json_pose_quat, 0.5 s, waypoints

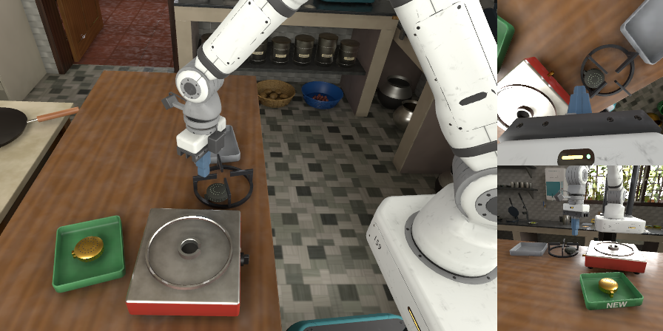R 507 -247 118, 0 -1 -100, -60 -80 0, 0. Base. Camera 503 336 642, -12 -74 -66, -99 12 5
{"arm": {"position": [0.507, -0.247, 0.118], "rotation": [0.003, 0.949, -0.314, 0.003], "gripper": 0.000}, "base": [0.000, 0.000, 0.000]}

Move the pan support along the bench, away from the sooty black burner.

{"arm": {"position": [0.495, -0.283, 0.112], "rotation": [0.002, 0.987, -0.160, -0.001], "gripper": 0.024}}
